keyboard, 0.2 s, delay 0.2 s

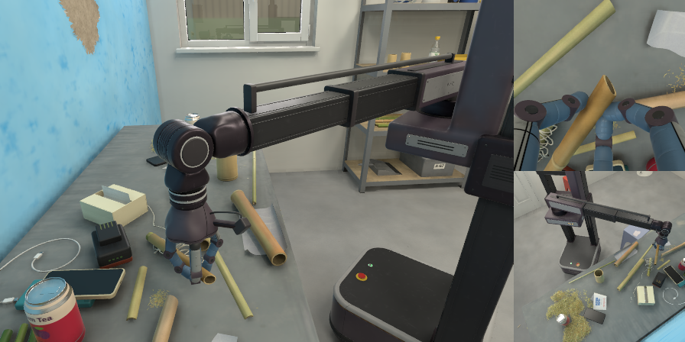R -112 422 470, 0 100 0, -69 0 -73, 12, tips 0 -21 147, 6 9 141, -5 9 141. Camera 1295, 0 42 91, 100 0 0

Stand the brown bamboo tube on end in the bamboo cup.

> r20 x12
